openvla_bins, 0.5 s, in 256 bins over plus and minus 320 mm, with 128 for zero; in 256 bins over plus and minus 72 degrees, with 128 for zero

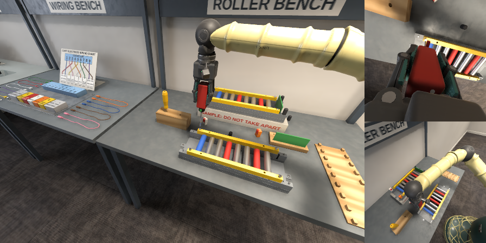R 88 -101 624, 0 80 60, 91 24 -33, 42. Base. Camera 541, 0 -80 -61

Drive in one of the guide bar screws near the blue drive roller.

129 131 131 128 128 128 72 128 128 128
